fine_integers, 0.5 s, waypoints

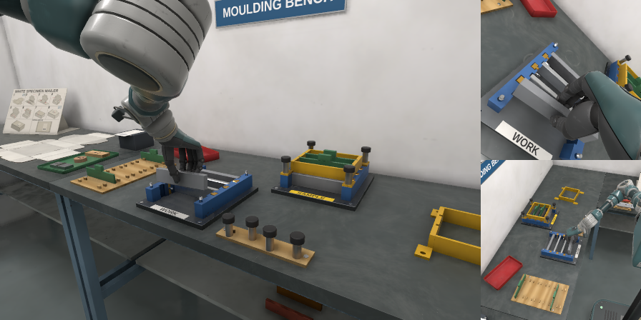R 443 -203 90, 0 1 -100, 99 12 0, 9, tips 16 34 124, 22 58 125, 5 58 125, -13 57 121, -27 59 109. Base. Camera -46 -713 347, 79 53 -30, 54 -84 -3
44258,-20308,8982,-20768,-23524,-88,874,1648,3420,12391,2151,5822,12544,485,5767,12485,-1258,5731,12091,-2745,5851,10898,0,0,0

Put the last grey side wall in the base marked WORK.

44159,-20331,7867,-21377,-22833,-520,0,2020,7283,10304,1957,3566,11505,501,4822,12054,-1181,5336,11983,-2736,5820,10892,2,-6,-3
